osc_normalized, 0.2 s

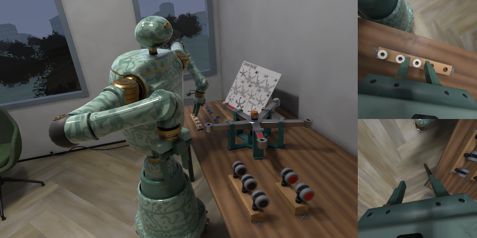R 370 -442 300, 0 0 -100, 42 91 0, 63. L 57 427 74, -26 -21 -94, -61 79 0, 38. Base. Camera 684 -954 737, -44 80 -41, 90 42 -13

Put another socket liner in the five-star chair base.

[0.000, 0.000, 0.000, 0.000, 0.000, 0.000, -0.14, -0.002, 0.002, -0.017, 0.000, 0.000, 0.000, 0.32, 0.000, 0.000, 0.000]
